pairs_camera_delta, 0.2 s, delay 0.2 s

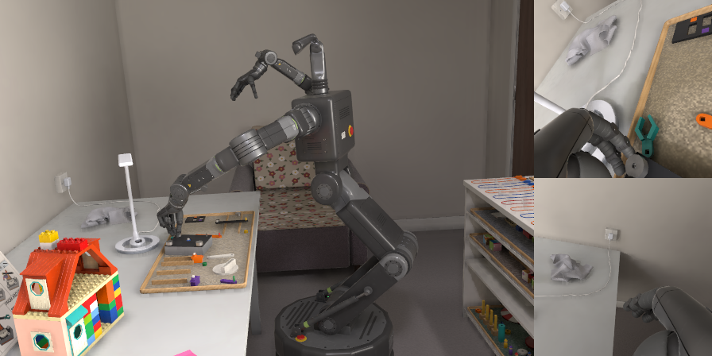R -108 -384 2457, -5 99 -16, -95 0 30, 96, tips 15 -12 123, 21 106 124, 4 106 125, -13 107 122, -28 104 102. L -338 203 1921, 7 97 24, 69 13 -71, 11, tips 13 -33 123, 24 -64 127, 6 -53 122, -10 -43 56, -22 -42 51. Base. Camera 696, -7 -97 -24

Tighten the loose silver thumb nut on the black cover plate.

R: position x=+0 y=+0 z=+0 rotation rx=-0.1 ry=+0.0 rz=+0.0 | L: position x=+5 y=-1 z=+4 rotation rx=-0.2 ry=-7.7 rz=-2.3 grip=+8 thumb thumb_x=+0 thumb_y=+4 thumb_z=+0 index index_x=+0 index_y=-4 index_z=+0 middle middle_x=+0 middle_y=-6 middle_z=+1 ring ring_x=+1 ring_y=+0 ring_z=+0 little little_x=+1 little_y=+1 little_z=+1 | base forward=+0 left=+0 turn_left=+0.0
